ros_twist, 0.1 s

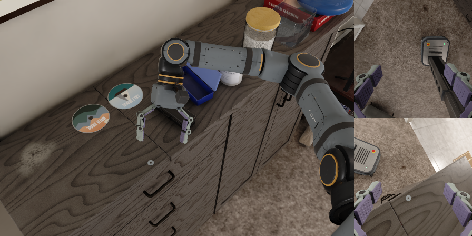R 456 -382 127, 13 67 -73, 91 21 36, 106. L 403 336 206, 0 0 -100, 0 -100 0, 106. Camera 395 126 846, 3 -63 -77, -100 -3 -1

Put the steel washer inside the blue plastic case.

right_twist: {linear: {x: 0.064, y: -0.051, z: -0.088}, angular: {x: 0.75, y: 0.67, z: -0.97}}
right_gripper: {position: 0.106}
left_twist: {linear: {x: -0.002, y: -0.003, z: 0.001}, angular: {x: 0.00, y: 0.00, z: 0.00}}
left_gripper: {position: 0.106}
